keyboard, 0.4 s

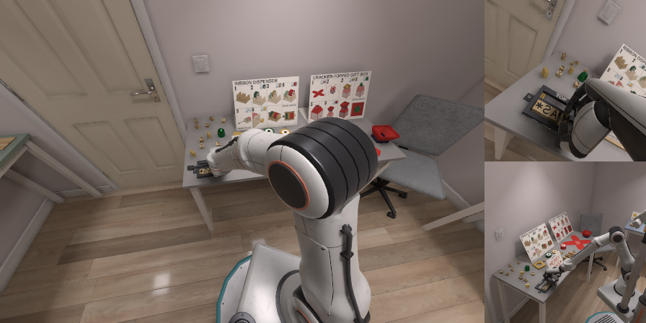R -137 693 517, -9 99 6, -12 -7 99, 11, tips 24 44 155, 25 89 157, 9 64 89, -14 61 80, -31 59 73. Base. Camera 721, 0 77 64, 100 0 0

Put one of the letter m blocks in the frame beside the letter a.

> a6 f3 w2 k3 l1 x11
